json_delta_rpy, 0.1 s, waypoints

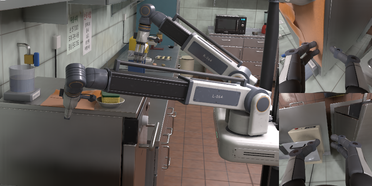R 529 -265 1253, 12 -1 -99, 8 100 0, 28, tips 0 -23 146, 12 22 147, -12 22 147. L 710 340 1165, 28 -68 -68, -1 70 -71, 29, tips 0 19 145, 12 -31 146, -12 -23 147. Camera 293 1806 1632, 11 -96 -25, -99 -12 4

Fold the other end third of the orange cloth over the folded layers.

{"right": {"position": {"x": 0.7, "y": -0.6, "z": 0.4}, "rotation": {"roll": -0.1, "pitch": 0.1, "yaw": 0.3}, "thumb": {"thumb_x": 0.0, "thumb_y": -0.7, "thumb_z": 0.2}, "index": {"index_x": 0.0, "index_y": -0.2, "index_z": -0.1}, "middle": {"middle_x": 0.0, "middle_y": 0.3, "middle_z": -0.4}}, "left": {"position": {"x": 0.1, "y": 2.9, "z": -1.3}, "rotation": {"roll": 0.1, "pitch": 0.1, "yaw": 0.0}, "grip": 0.17, "thumb": {"thumb_x": 0.0, "thumb_y": -5.6, "thumb_z": 0.0}, "index": {"index_x": 0.0, "index_y": -1.0, "index_z": 0.0}, "middle": {"middle_x": 0.0, "middle_y": 6.0, "middle_z": 0.3}}}
